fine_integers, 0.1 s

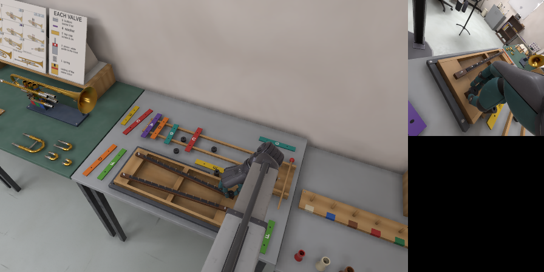R 560 286 64, 0 -1 -100, -73 69 -1, 17, tips 15 31 122, 24 63 123, 6 63 122, -9 29 70, -16 30 60. Base. Camera 111 7 1000, 47 44 -76, 69 -73 1
55985,28560,6428,12406,-28797,139,1673,1463,3086,12171,2350,6250,12262,561,6268,12218,-850,2920,7019,-1615,2976,5993,0,0,0

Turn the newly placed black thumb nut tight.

55842,28649,6489,4800,-31068,92,175,1675,4658,11628,2202,5606,12074,555,5621,11971,-850,2820,6622,-1577,3023,5882,-2,-7,0
